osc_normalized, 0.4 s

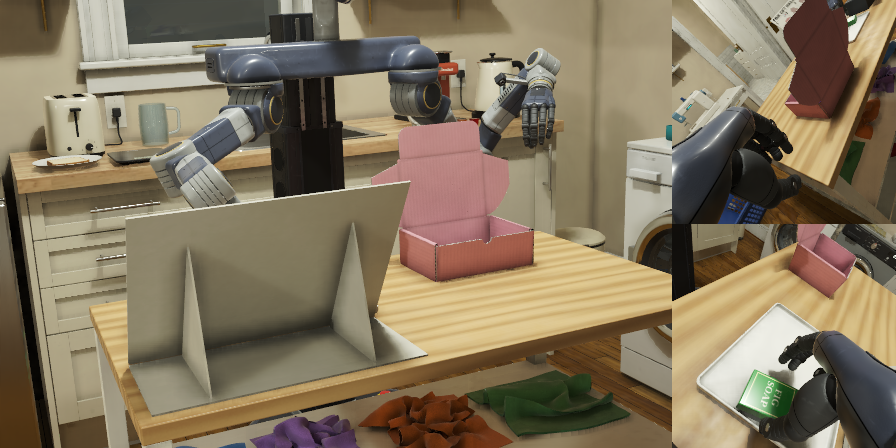R 485 -375 50, -21 -1 -98, -9 100 0, 67, tips 15 6 125, 24 88 126, 6 88 126, -10 40 66, -22 39 60. L 258 419 204, 19 -18 -97, -68 68 -26, 26, tips 15 -27 124, 21 -68 125, 4 -67 125, -12 -67 121, -28 -70 109. Base. Camera 1806 -878 494, -87 43 -23, 45 89 -5

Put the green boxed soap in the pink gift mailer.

[-0.001, 0.006, -0.109, 0.000, 0.000, 0.000, -0.42, 0.000, 0.000, 0.000, 0.000, 0.000, 0.000, 0.000, 0.000, 0.000, 0.000, 0.000, 0.000, 0.000, 0.000, 0.000, 0.000, 0.000, 0.000, 0.000, 0.000, 0.000, 0.47, 0.000, 0.000, 0.000, 0.000, 0.000, 0.000, 0.000, 0.000, 0.000, 0.000, 0.000, 0.000, 0.000, 0.000, 0.000, 0.000, 0.000, 0.000]
